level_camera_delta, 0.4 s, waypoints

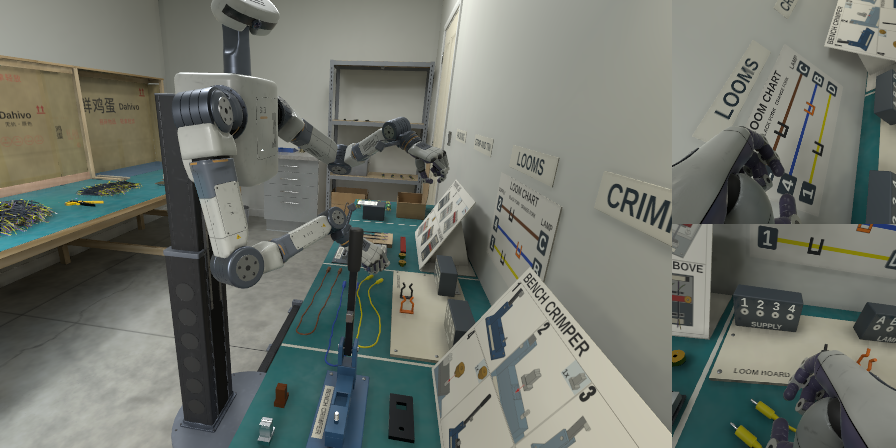R 137 476 1031, 21 89 40, 89 0 -46, 10, tips 18 29 106, 18 65 108, 6 43 74, -10 40 66, -22 39 60. L 315 202 1064, 41 91 -8, -48 29 83, 10, tips 17 -29 106, 18 -65 108, 6 -43 74, -10 -40 66, -21 -40 59. Base. Camera 1333, 1 31 95, 100 -4 0

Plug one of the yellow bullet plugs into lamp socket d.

R500515500500500500501t500500500i500500500m500500500r500500500l501500500 L505546488542531477501t500500500i500500500m500500500r499500500l500500500 B500500500
